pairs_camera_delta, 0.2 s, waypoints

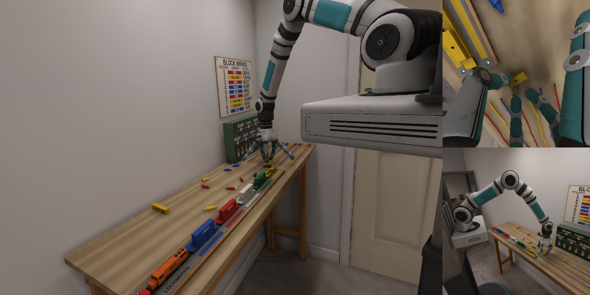R 221 53 1072, 9 97 23, 26 -25 93, 30, tips 0 -23 146, 108 -35 133, 13 18 147, -14 18 147, -113 -37 129. Base. Camera 370, -9 -97 -24

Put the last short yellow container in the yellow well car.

position x=+0 y=+0 z=+0 rotation rx=+0.3 ry=+0.1 rz=+0.1 grip=-3 thumb thumb_x=+0 thumb_y=+1 thumb_z=+0 index index_x=+3 index_y=-1 index_z=-4 middle middle_x=-1 middle_y=-1 middle_z=+0 ring ring_x=+1 ring_y=-1 ring_z=+0 little little_x=+0 little_y=+1 little_z=+0 | base forward=+0 left=-1 turn_left=+0.0
